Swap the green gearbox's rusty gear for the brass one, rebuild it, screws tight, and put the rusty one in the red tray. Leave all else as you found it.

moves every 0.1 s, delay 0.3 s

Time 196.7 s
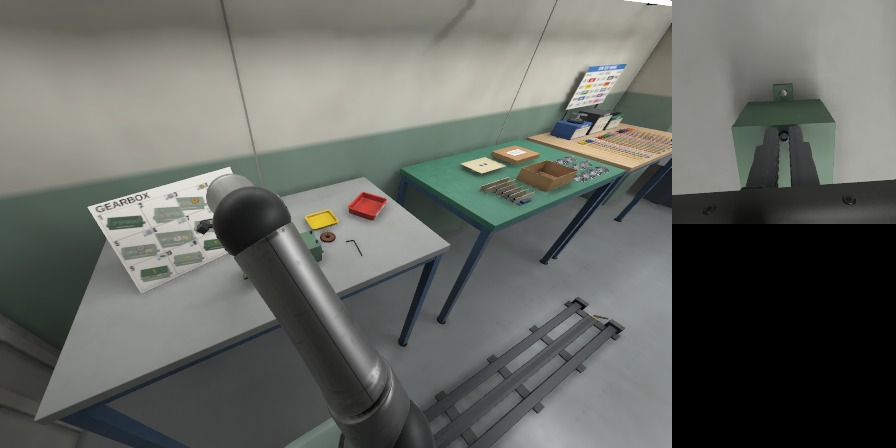C538 R431645384499600500462500593009e475552313

R500500500500541500500
R500500500500517500510
R500500500500503500507
hold
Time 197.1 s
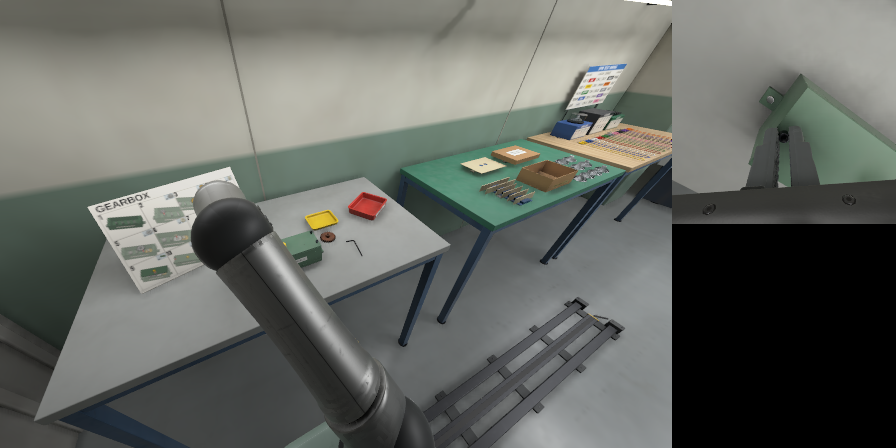C538 R431645384500600500548500587009e470554309

hold
R500500500500499500500
R500500500500482500500
R500500500500458500500
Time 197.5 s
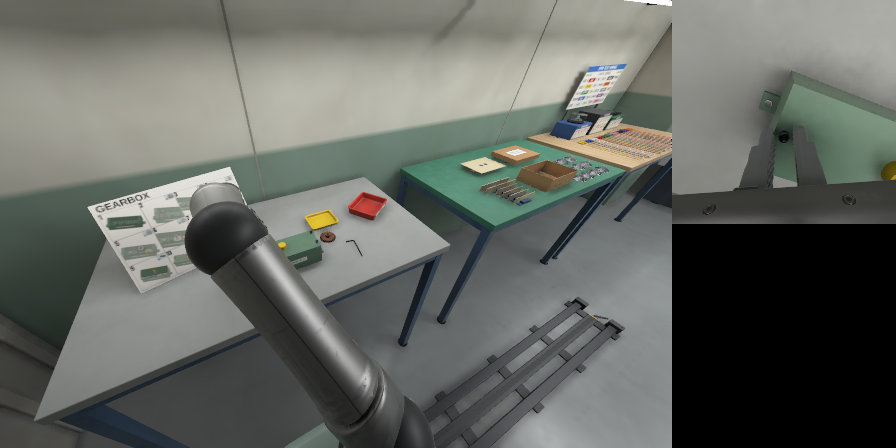C538 R431645384500600500561500579016e469555308

R500500501500445500500
R500500500500442500500
R500500500500442500500
R500500500500441500500
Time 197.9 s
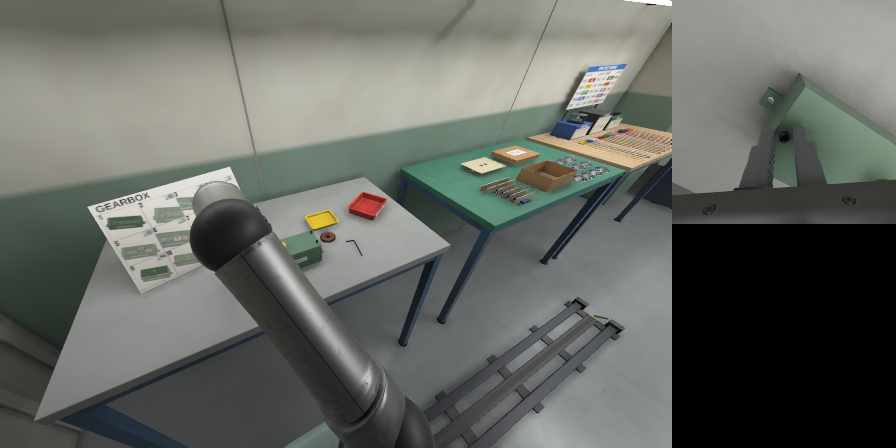C538 R431645384500600500534500594016e471554309

R500500500500441500500
R500500500500442500500
R500500500500442501500
R500500500500441500500
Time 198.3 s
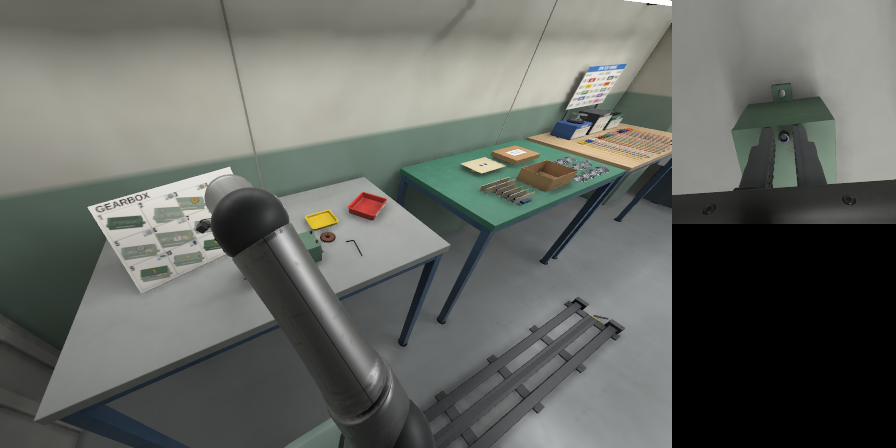C538 R431645384500600500448500585016e476552313

R500500500500442500500
R499500500500442500500
R500500500500442500500
R500500499500441500500
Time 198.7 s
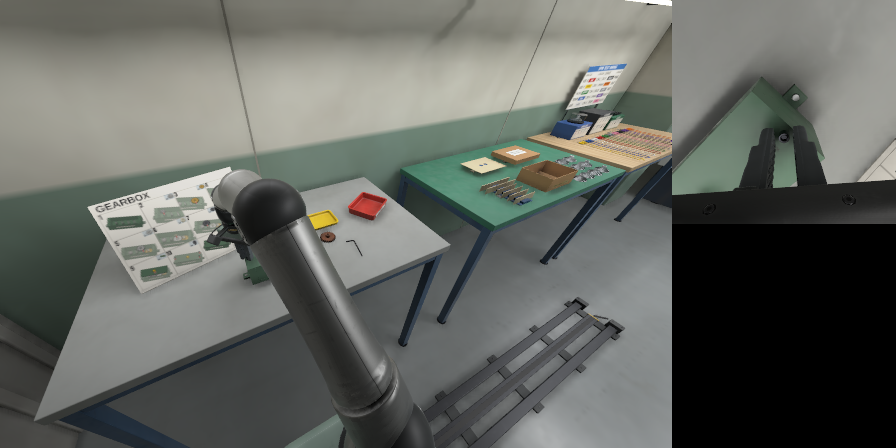C538 R431645384500600500401500512016e482551317

R500500500500441500500
R500500500500442500500
R500500500500442500500
R500500500500442500500
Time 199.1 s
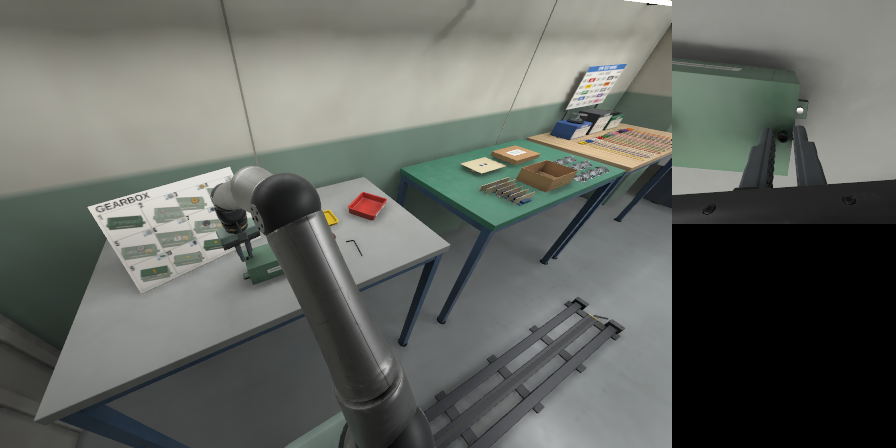C538 R431645384500600500428500430016e487551322

R500500500500442500500
R500500500500441500500
R501501500500442500500
R501501500500442500500
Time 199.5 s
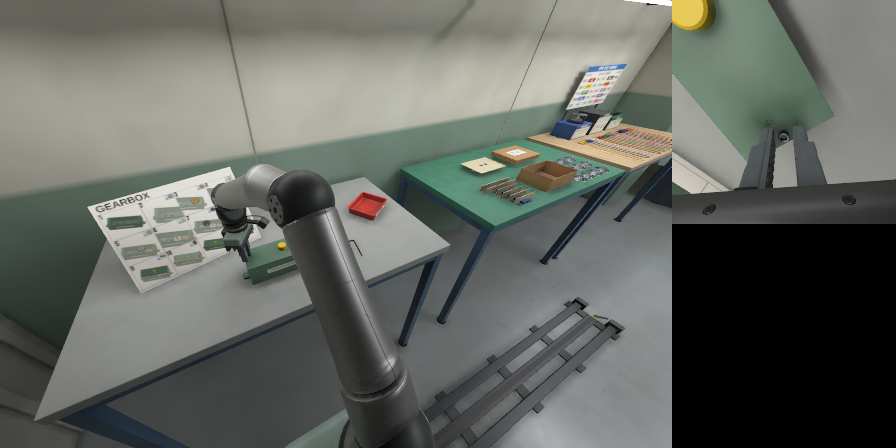C538 R431645384500600500510500400016e492552326

R500500500500442500500
R499500500500442500500
R500500500500442500500e514508513
R500500500500442501500
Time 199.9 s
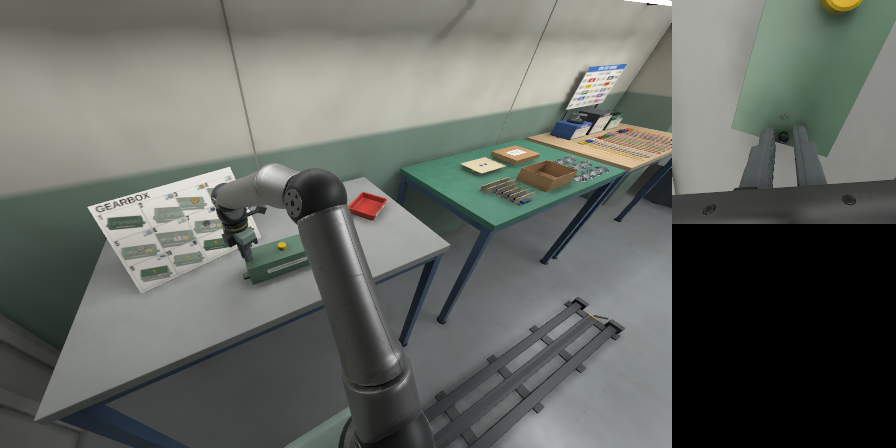C538 R431645384500600500584500446016e497554331

R500500501500459501500
R500500500500483500500
hold
hold
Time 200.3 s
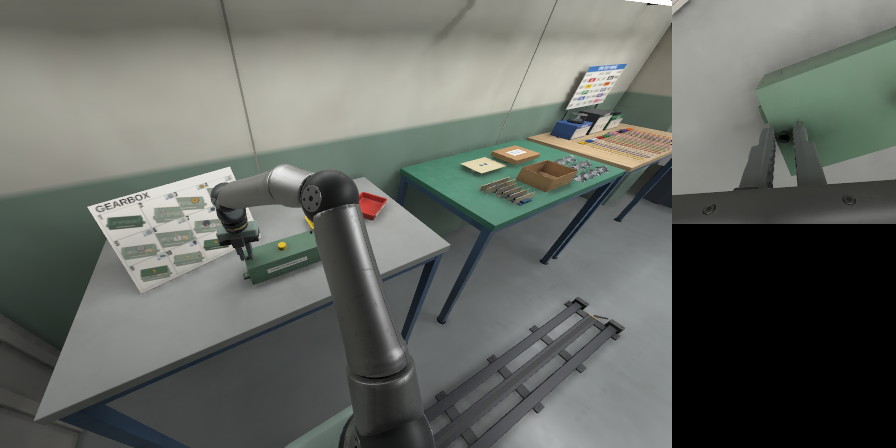C538 R431645384500600500595500531016e502557336

R500500500500501500484
hold
R500500500
hold
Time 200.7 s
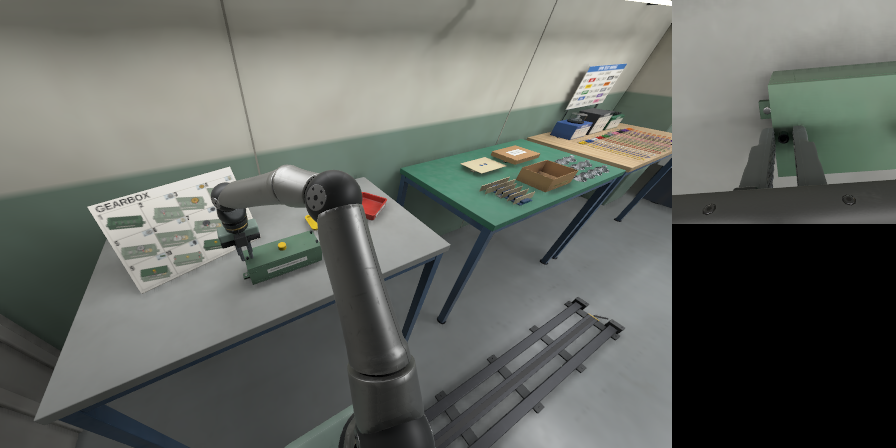C538 R431645384500600500589500545016e503558337

hold
R500500500500518500500
R500500500500542500500
R500500500500554500500
R500500500500558500500
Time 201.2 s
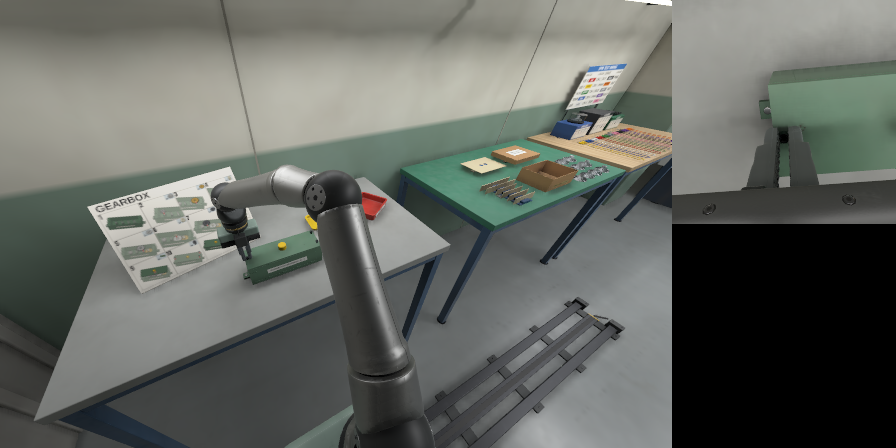C538 R431645384500600500590500544008e503558337

R500500500500559500500
R500500500500558499500
R500500500500558499500
R500500500500558500500
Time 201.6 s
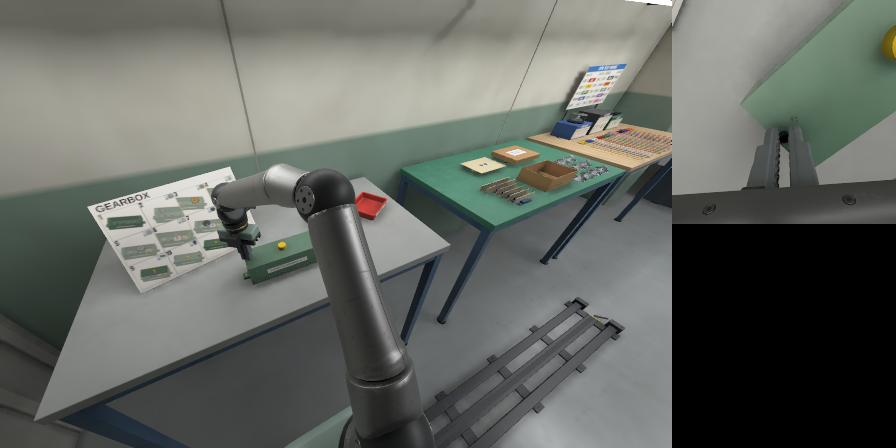C538 R431645384499600500596500471008e499555333

R500500500500558500500
R500500500500558500500
R500500500500558500500
R500500500500559500500
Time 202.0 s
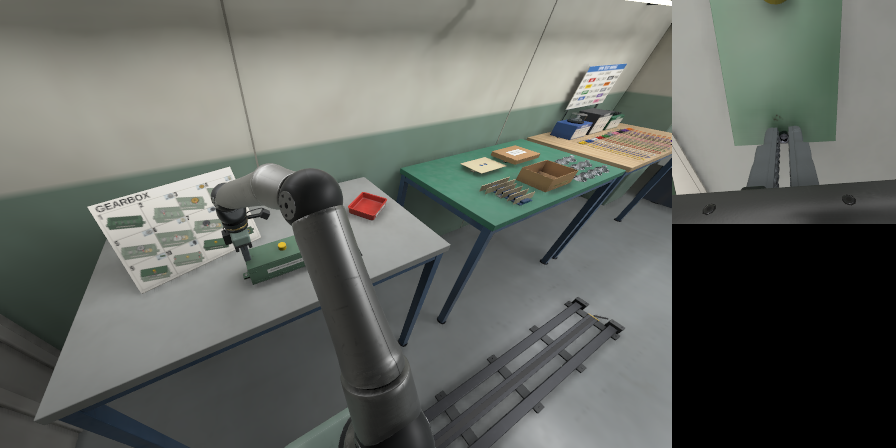C538 R431645384500600500537500407008e494553328

R500500500500559500500
R500500500500558500500
R500500500499558500500
R500500500499559500500
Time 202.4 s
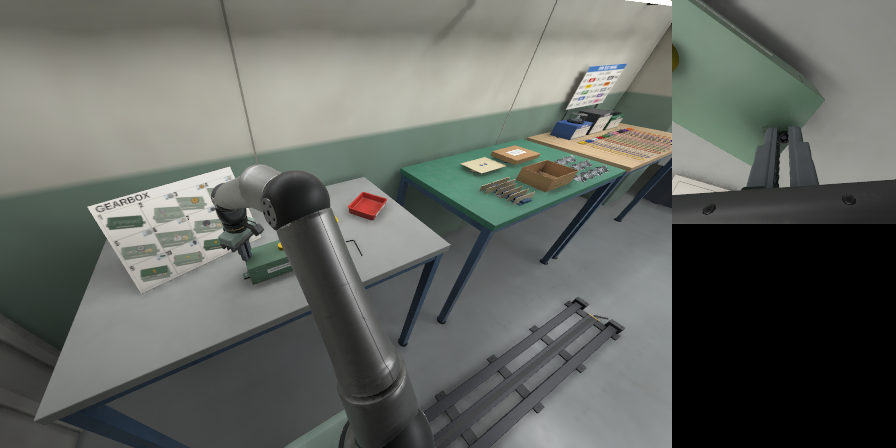C538 R431645384500600500451500413008e489551323

R500500500500559500500
R500500500500558499500
R500500500500558499500
R500500500500558500500
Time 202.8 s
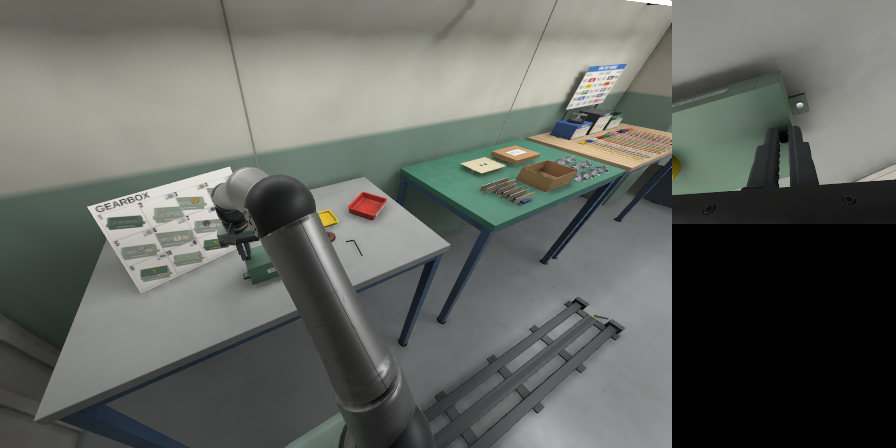C538 R431645384500600500401499484008e484551319

R500500500500558500500
R500500500500558500500
R500500500500558500500
R500500500500558500500
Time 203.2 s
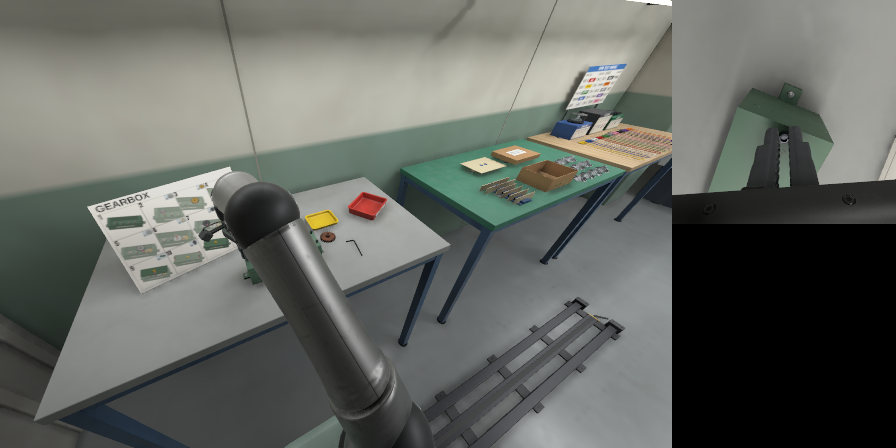C538 R431645384500600500426500567008e478552315

R500500500500559499500
R500500500500558499500
R500500500500540500500
R500500500501517500510
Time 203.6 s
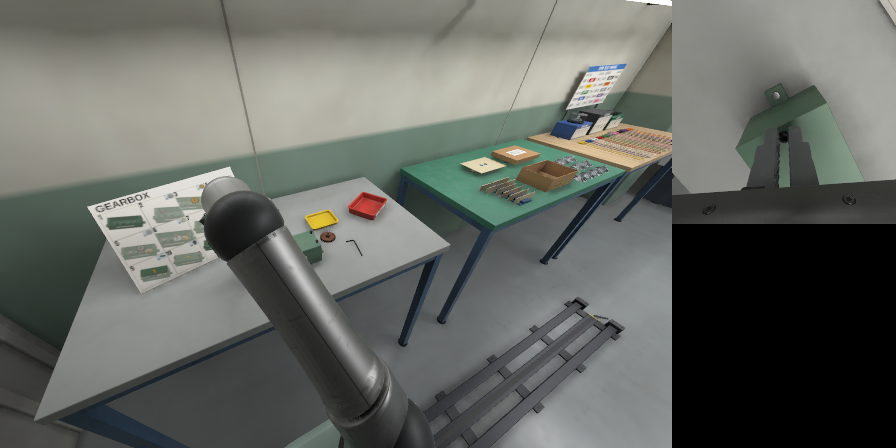C538 R431645384499600500506500600008e473553311

R500500500500503500508
R500500500500499500500
R500500500500482500500
R500500500500458500500
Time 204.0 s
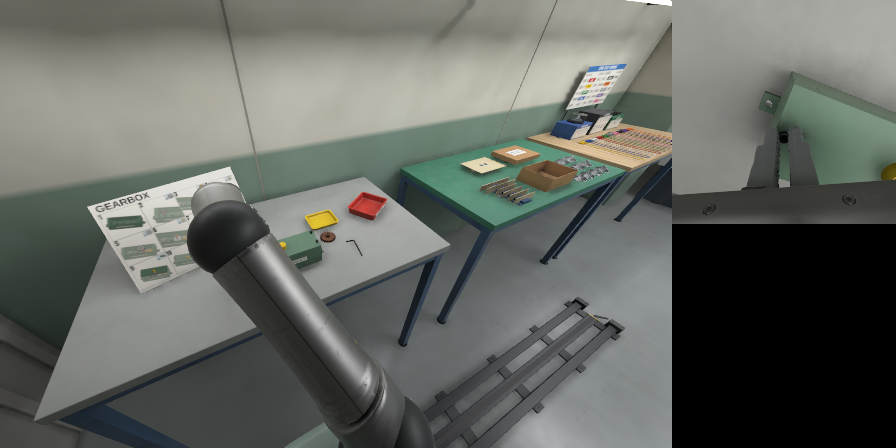C538 R431645384500600500561500579017e469555308

R501500501500445500500
R500500500500442500500
R500500500500441500500
R500500500500441500500
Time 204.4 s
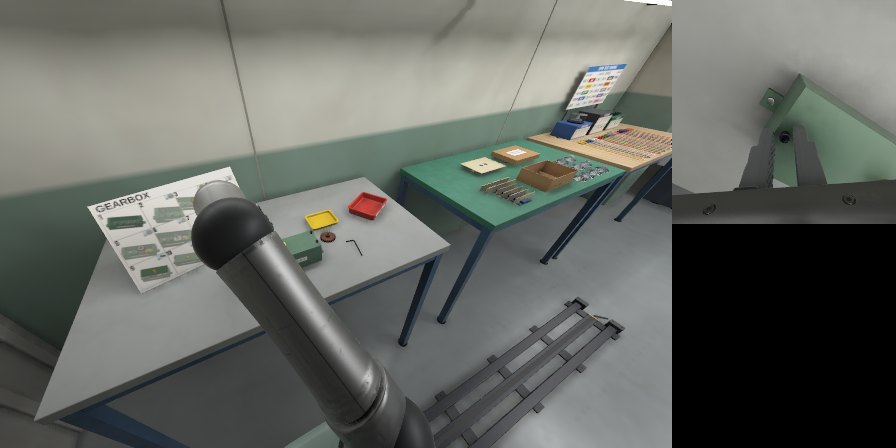C538 R431645384500600500534500594016e471554310

R500500500500442500500
R500500500500442500500
R500500500500442500500
R500500500500442500500
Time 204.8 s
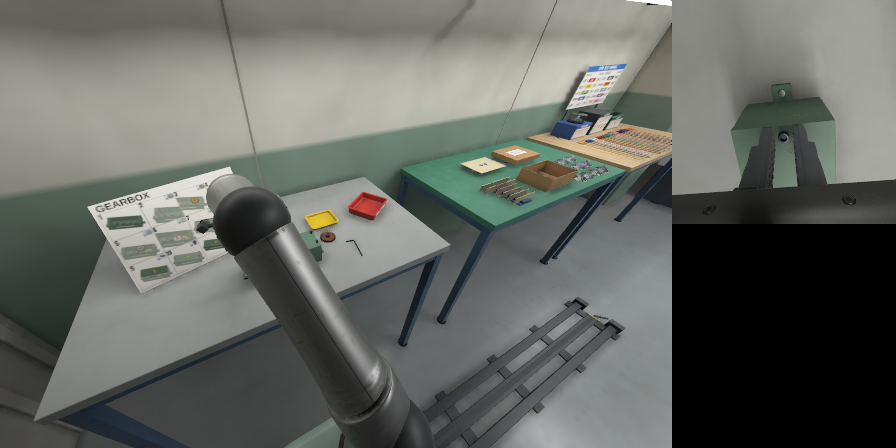C538 R431645384500600500447500585016e477552314

R500500500500442500500
R500500500500442500500
R500500500500441500500
R500500500500441500500
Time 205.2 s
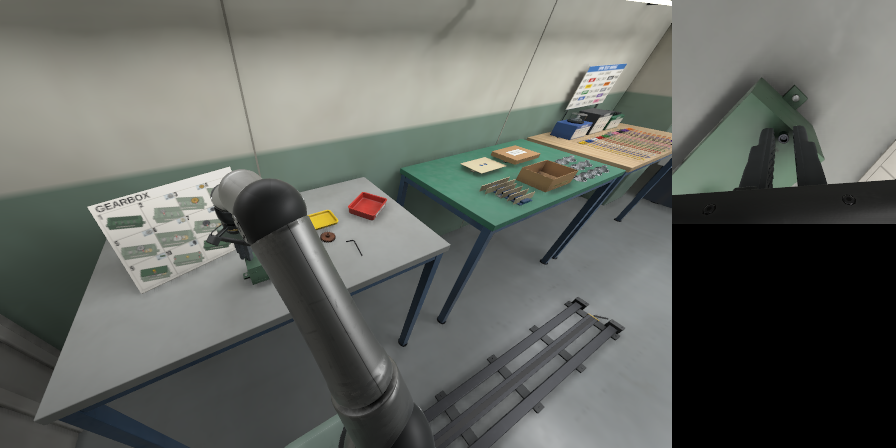C538 R431645384500600500401500513016e482551318

R500500500499442500500
R500500500499442500500
R500500500500442500500
R500500500501442500500
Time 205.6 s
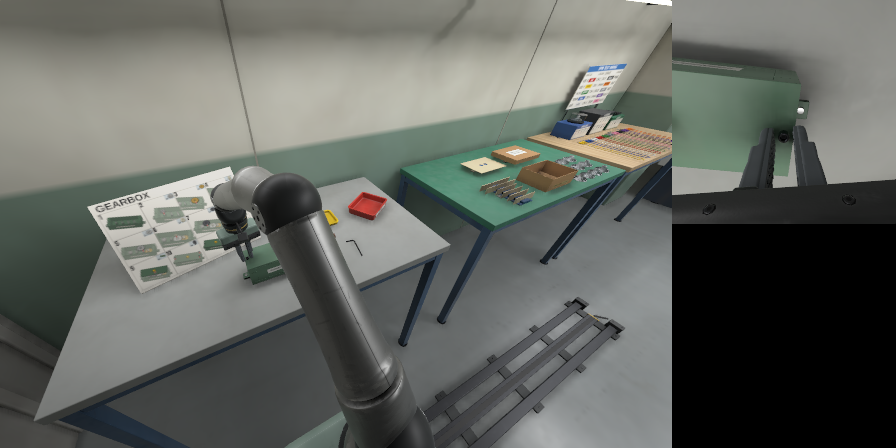C538 R431645384500600500428500430016e487551322

R500500500500441500500
R501501500500441500500
R501501500500442500500
R500500500500442500500
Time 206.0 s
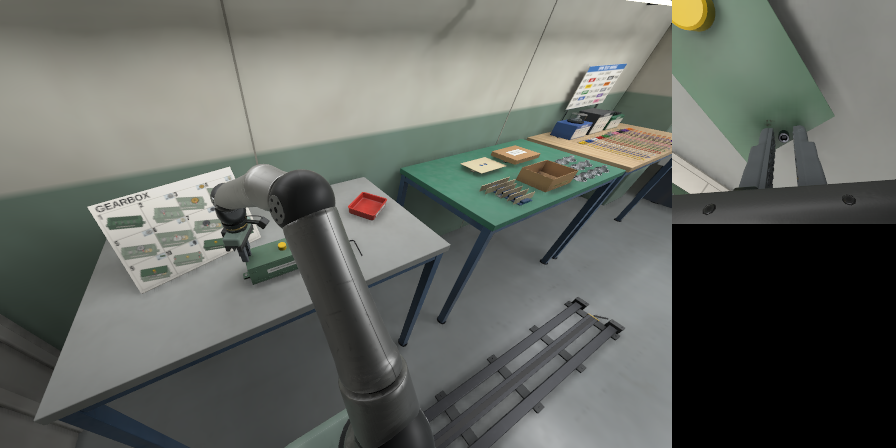C538 R431645384500600500509500400016e492552326

R499500500500442500500
R500500500500442500500
R500500500500441500500
R500500500500442500500
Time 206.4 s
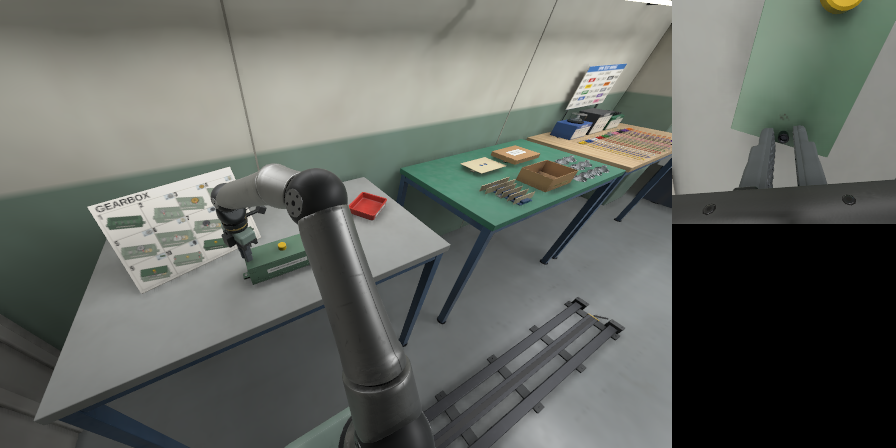C538 R431645384500600500584500446016e497554331

R500500500500460500500
R500500500500484500500
hold
hold
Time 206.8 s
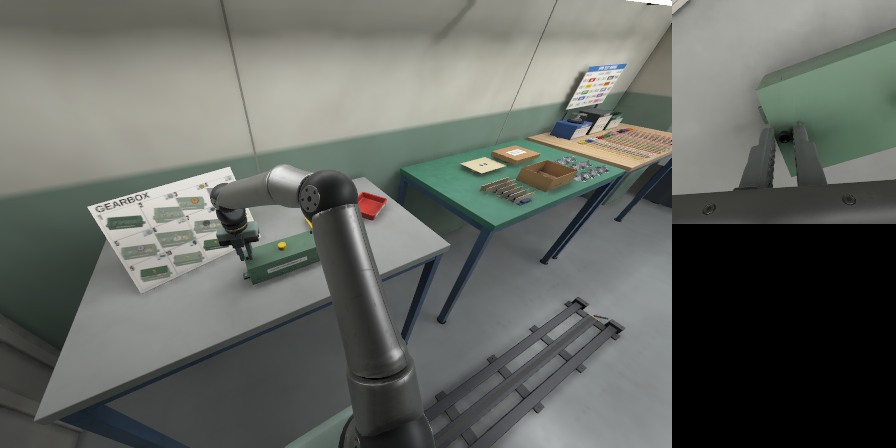C538 R431645384500600500595500531016e502557336

R500500500500500500484
hold
hold
hold
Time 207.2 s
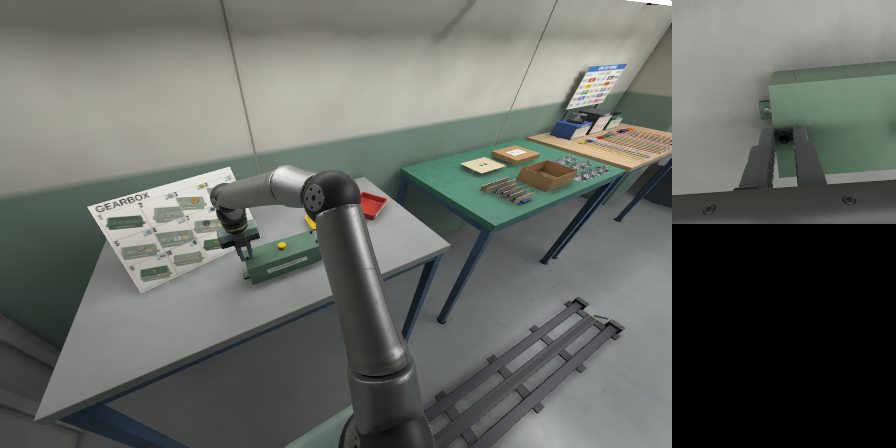C538 R431645384500600500590500545016e502557337

R500500500500501501500
R500500500500518501500
R500500500500542500500
R500500500499555499500
R500500500500558500500
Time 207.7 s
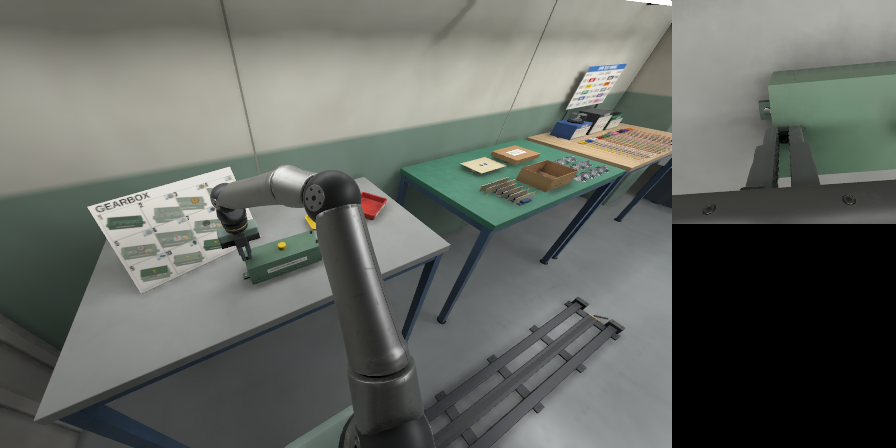C538 R431645384500600500590500544009e503557337

R500500500500558500500
R500500500500558500500
R500500500500558499500
R500500500500559499500
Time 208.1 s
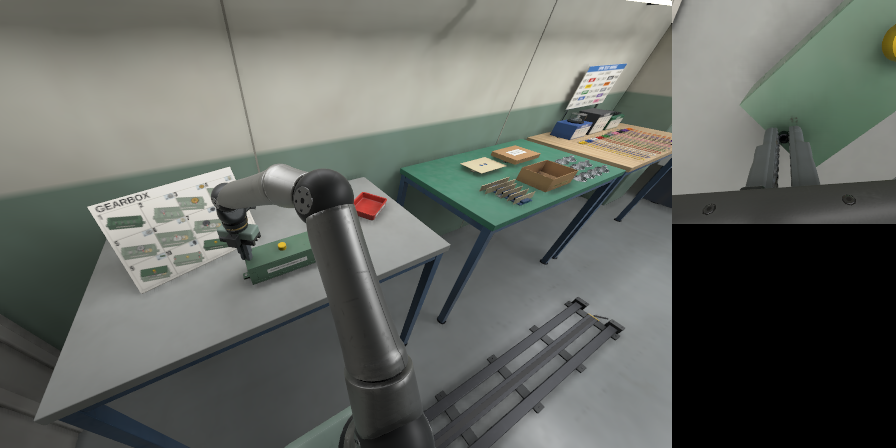C538 R431645384500600500596500471009e498555332

R500500500500559500500
R500500500500558500500
R500500500500558500500
R500500500500558500500
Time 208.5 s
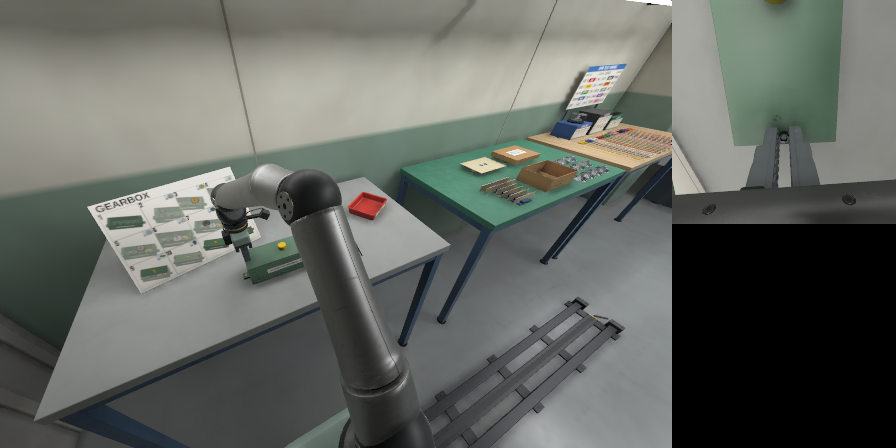C538 R431645384500600500537500407009e493553327

R500500500500558500500
R500500500500559500500
R500500500500559500500
R500500500500558500500
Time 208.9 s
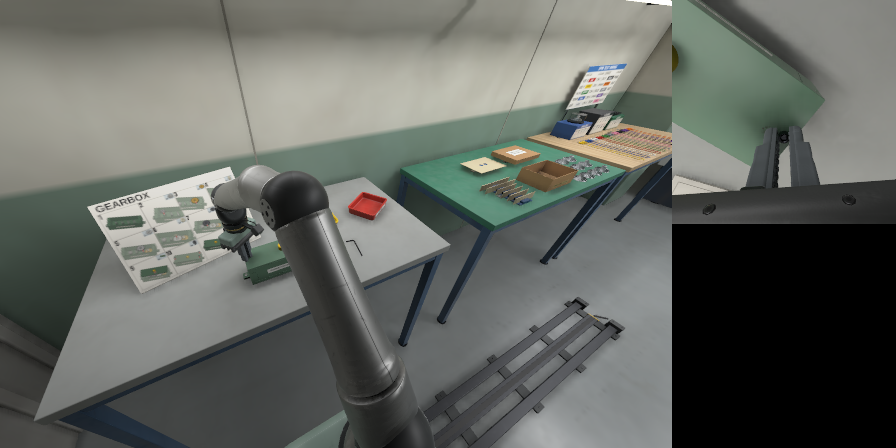C538 R431645384500600500451500413009e488552323

R500500500500558500500
R500500500500559500500
R500500500500558500500
R500500500500558500500
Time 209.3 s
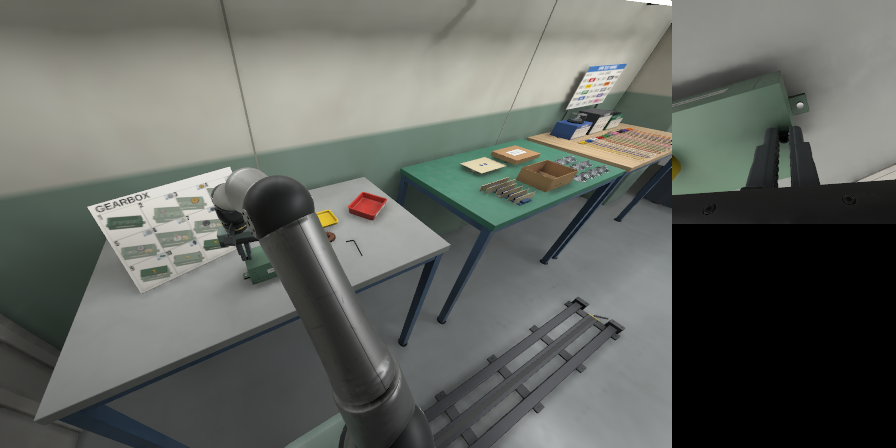C538 R431645384500600500401500484009e483551319

R500500500500558500500
R500500500500559500500
R500500500500558500500
R500500500500558500500
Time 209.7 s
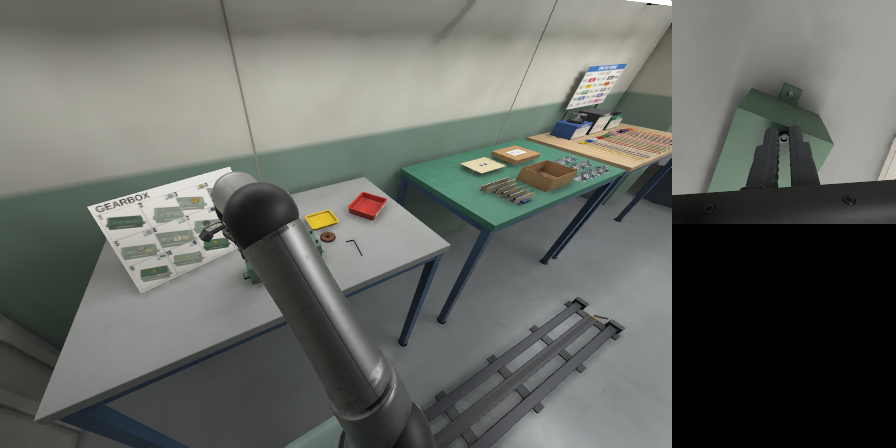C538 R431645384500600500426500567009e478552315

R500500500500558500500
R500500500500558500500
R500500500500541500500
R500500500500516500500
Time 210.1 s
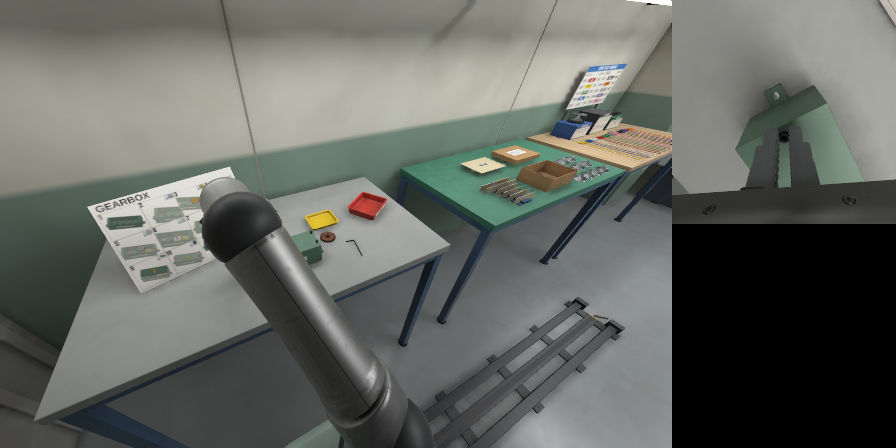C538 R431645384500600500506500600009e473553311

hold
hold
R500500500500500500512
hold
